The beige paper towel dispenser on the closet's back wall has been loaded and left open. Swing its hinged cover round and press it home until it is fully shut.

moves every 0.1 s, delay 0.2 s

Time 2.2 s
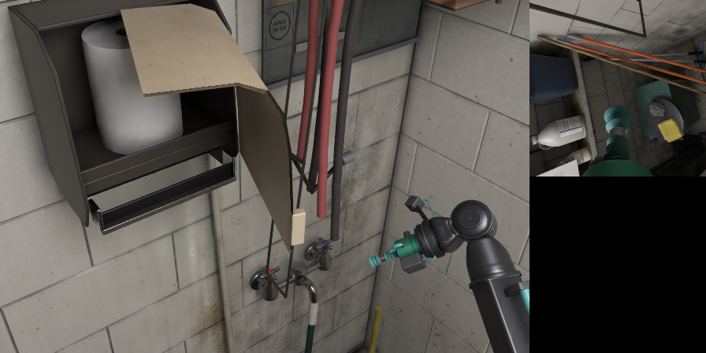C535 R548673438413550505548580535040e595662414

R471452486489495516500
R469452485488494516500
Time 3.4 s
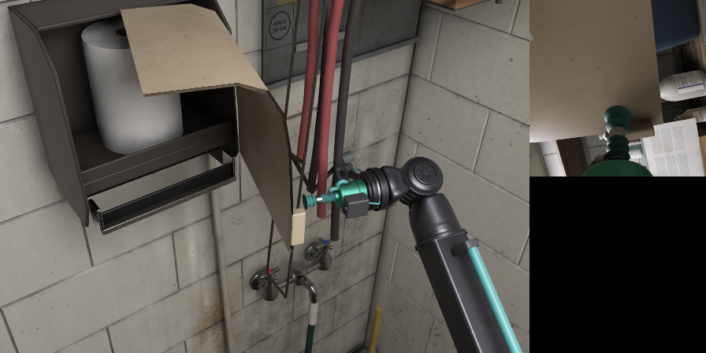C535 R517632424404501473500600501040e571645417

hold
R500500499
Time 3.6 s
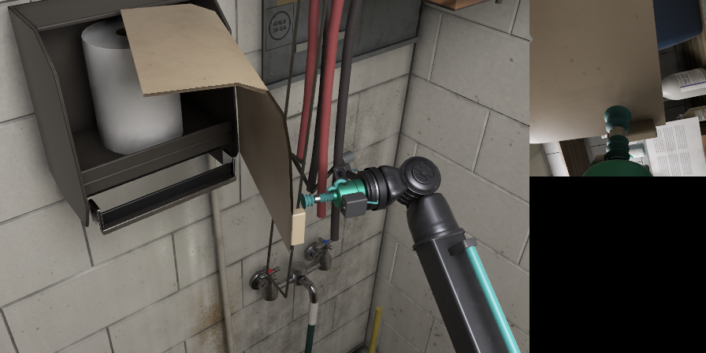C535 R517632424404500472500600499040e570645418

R495500498
R490500497
R483500495
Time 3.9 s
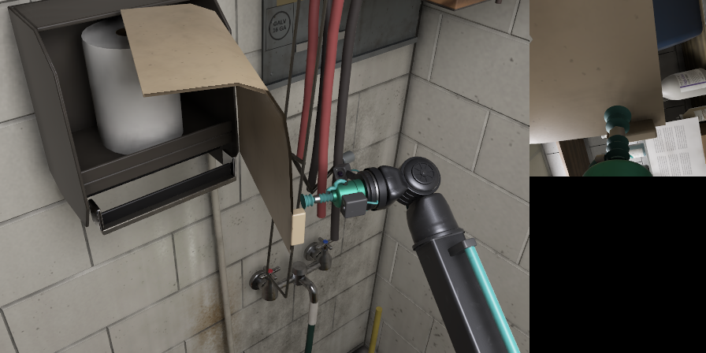C535 R516632424404500472500600499040e569645417

R480500494
R479500494500502500500
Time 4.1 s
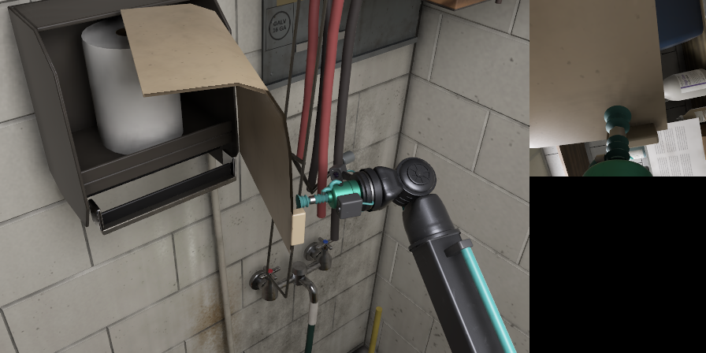C535 R513632423404500472500600500040e566645416

R479500494500505500500
R475499493500510500500
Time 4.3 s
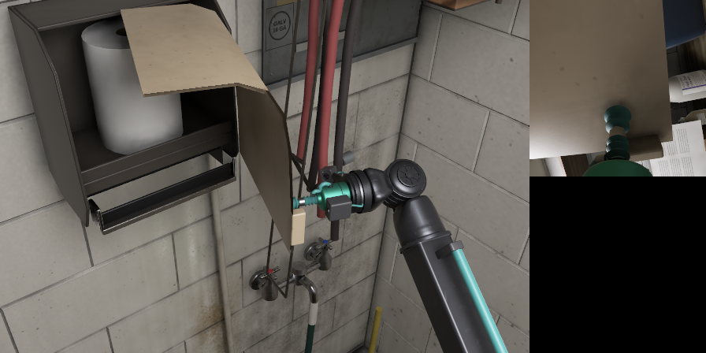C535 R508632422404500473500600500040e563645415

R470499493501514500500
R465500494500517500500
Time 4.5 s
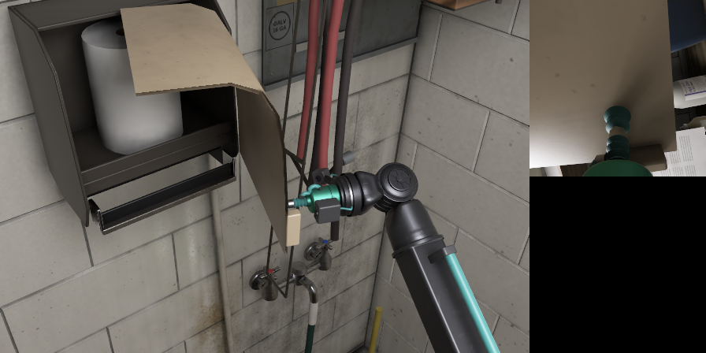C535 R503632421402500480500600500040e559645411

R460500496500518500500
R457500499500519500500
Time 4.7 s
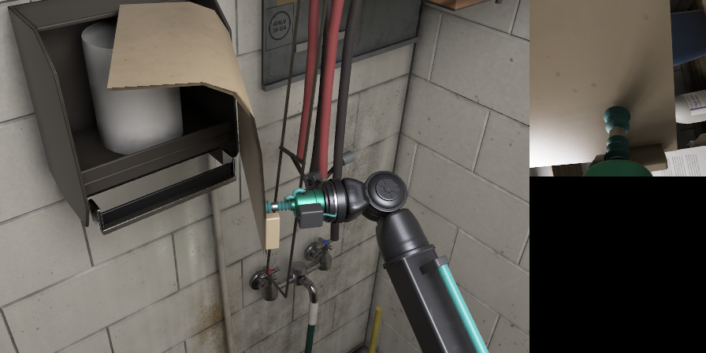C535 R496632419400500492500600500040e553645405

R457500502500520500500
R458500506500521500500
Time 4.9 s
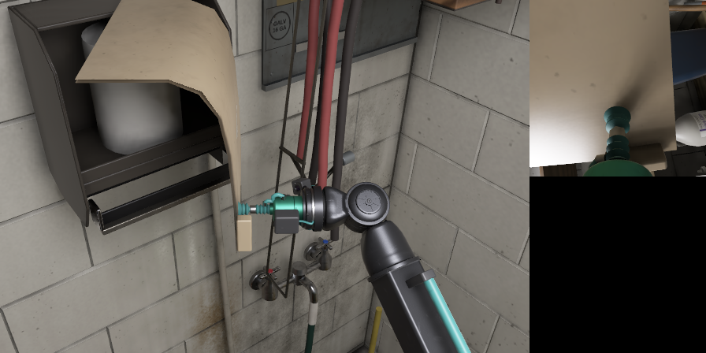C535 R487632419400500505500600500040e545645398

R457499509500521500500
R458500512500520500500
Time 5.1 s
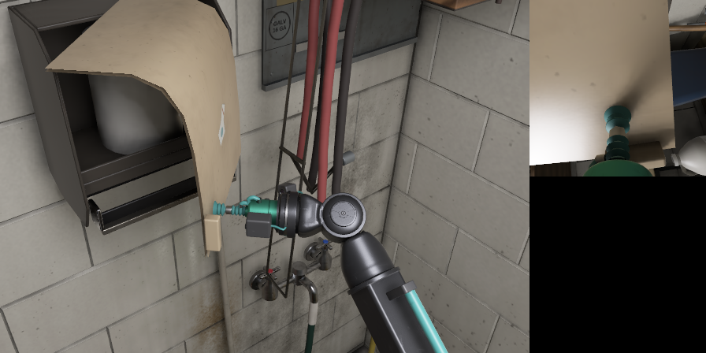C535 R478632420402500520500600500040e536645393

R460500514500520500500
R460500517500520500500
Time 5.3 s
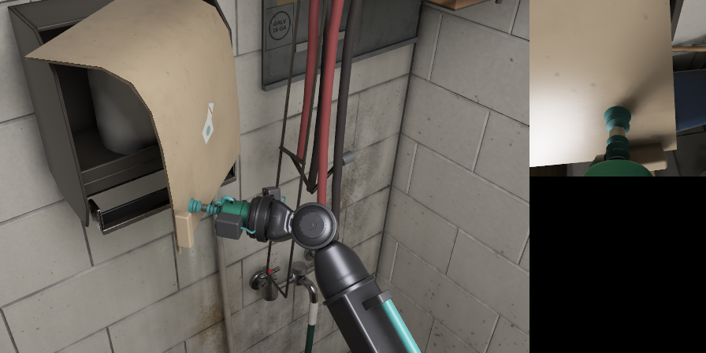C535 R471632422405500530500600500040e531645391

R463500519500520500500
R467500521500519500500
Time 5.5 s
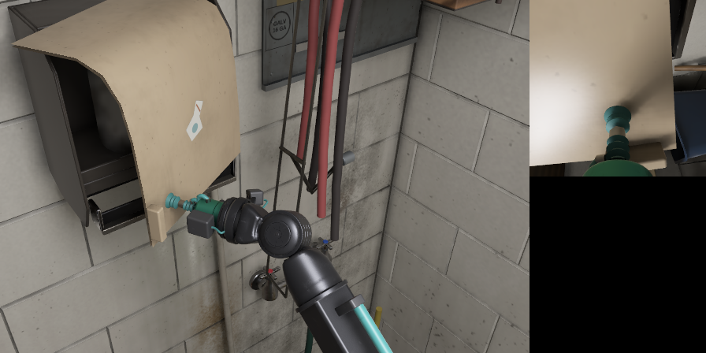C535 R461632426412500547500600500040e516645387

R471500521500517500500
R476500520500515500500
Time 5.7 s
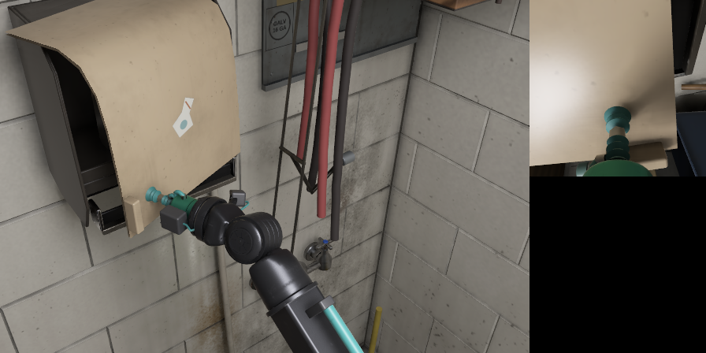C535 R455632430417500556500600500040e511645386

R480500519500513500500
R483500516500511500500
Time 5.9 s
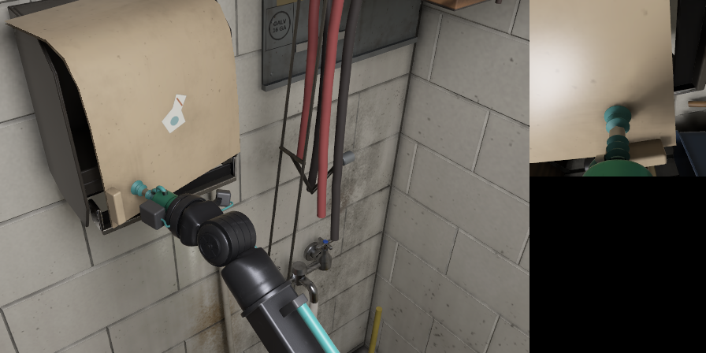C535 R449631434424500565500600500040e502644386

R486500515500510500500
R488501513500508500500
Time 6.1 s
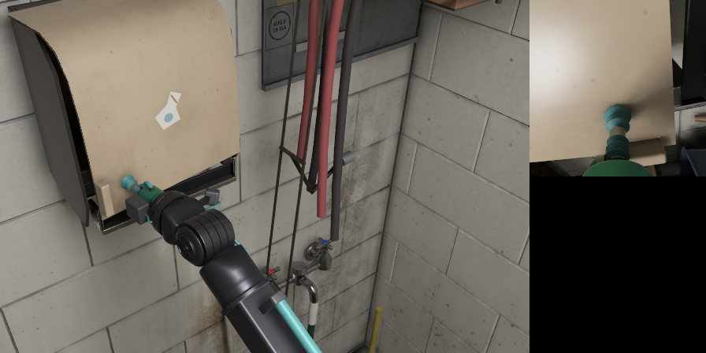C535 R445631438432500573500600500040e492644387

R490501512500507500500
R493500510500506500500
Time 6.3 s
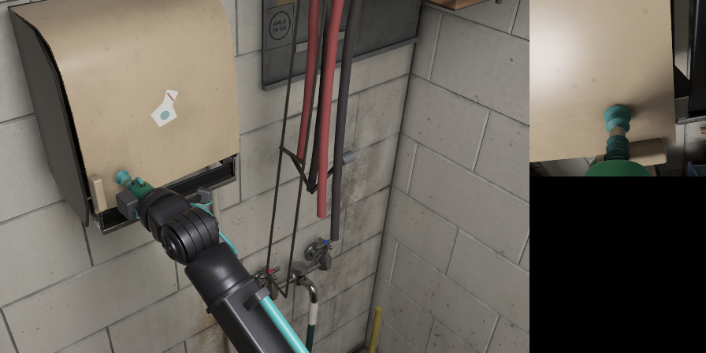C535 R442631441435500576500600500040e490644388

R494500509500505500500
R494500508500503500500
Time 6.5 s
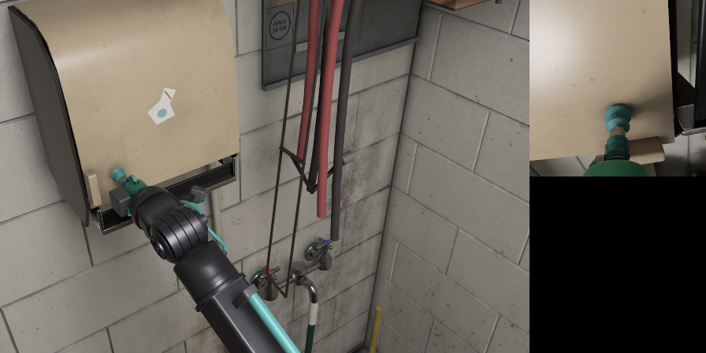C535 R440632443440500580500600500040e484644389

R494500509
R494500508
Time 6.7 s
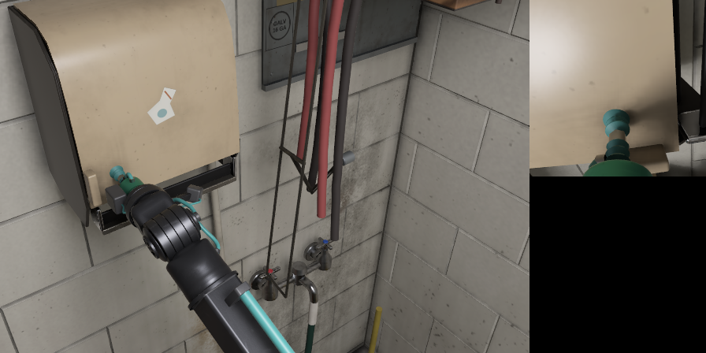C535 R439631445442500581500600500040e483644390

R495500508
R494501508
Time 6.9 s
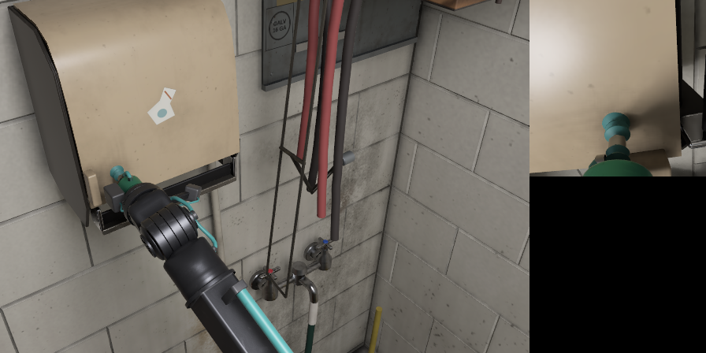C535 R439631445442500581500600500040e482644391

hold
hold
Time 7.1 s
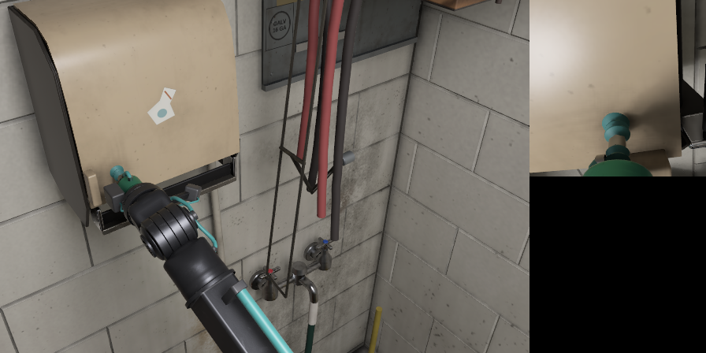C535 R439631445442500581499600500040e482644391

R499501501
R505501493
R516501479
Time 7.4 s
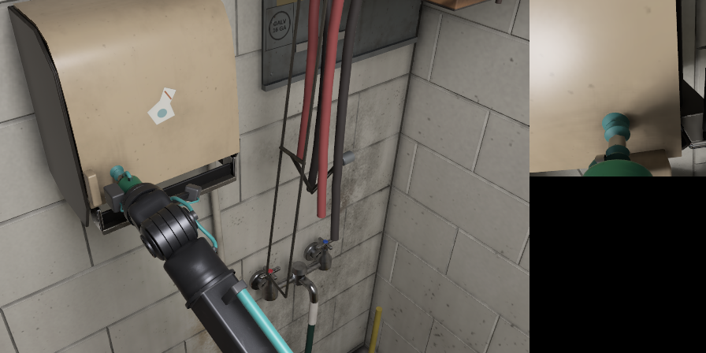C535 R439631445442500581499600500040e482644390

R525500466
R531499458
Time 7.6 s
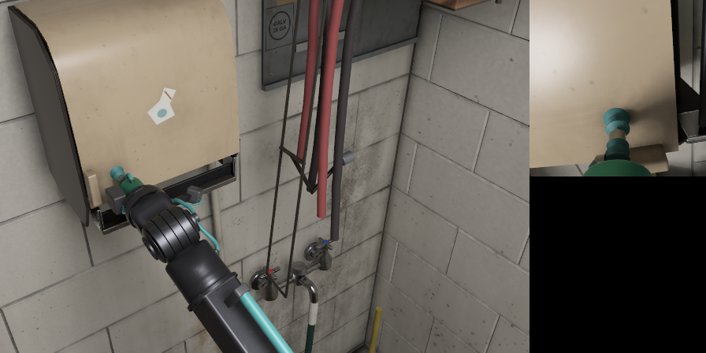C535 R442632441442500581500600500040e485644387

R531500457
R523500468
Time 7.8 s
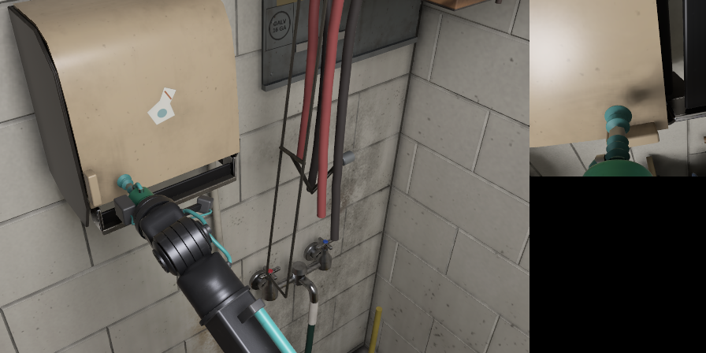C535 R448632433442500581500600500040e491644378

R515500480
R507500491
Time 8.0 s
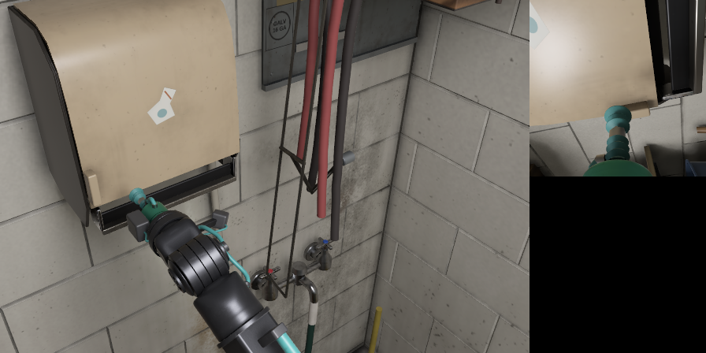C535 R453631425442500581500600500040e497645371

hold
R500500500
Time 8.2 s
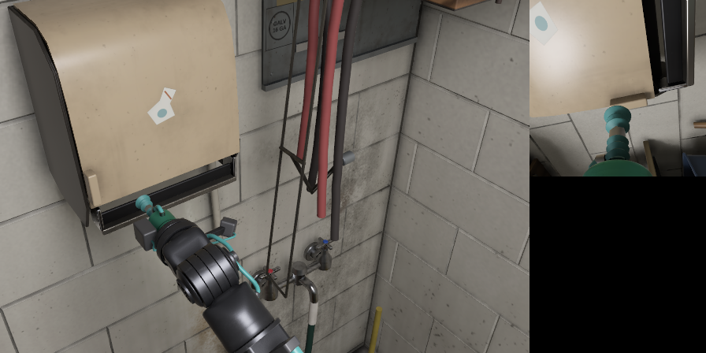C535 R455632423442500581500600500040e498645369

hold
hold
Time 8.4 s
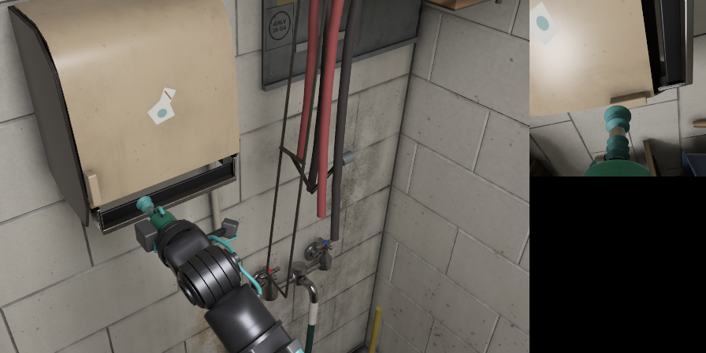C535 R455631423442500581500600500040e498645369

hold
hold
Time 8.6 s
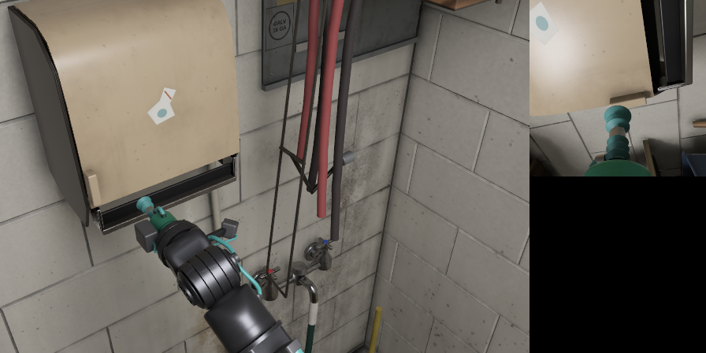C535 R455632423442500581500600500040e498645369

hold
hold
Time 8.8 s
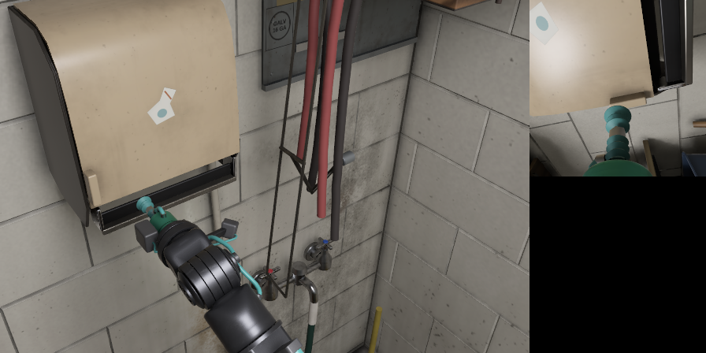C535 R455632423442500581500600500040e498645369

hold
hold
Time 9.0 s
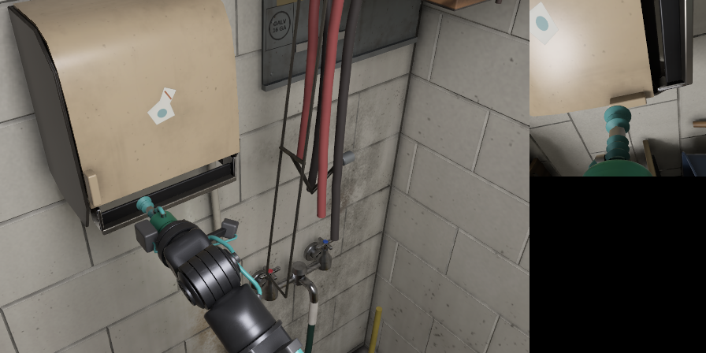C535 R455632423442500581500600500040e498645369

done
